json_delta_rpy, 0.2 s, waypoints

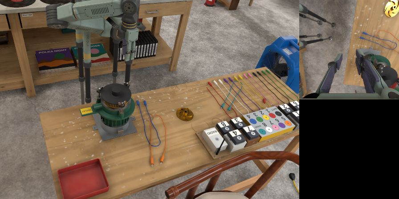R 516 -46 264, 0 1 -100, 99 17 0, 38. Base. Camera 1506 -458 998, -63 37 -69, 39 91 13

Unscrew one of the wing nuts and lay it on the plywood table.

{"arm": {"position": {"x": 0.0, "y": 0.0, "z": 0.1}}, "base": {"forward": 11.0, "left": -3.9, "turn_left": 0.0}}
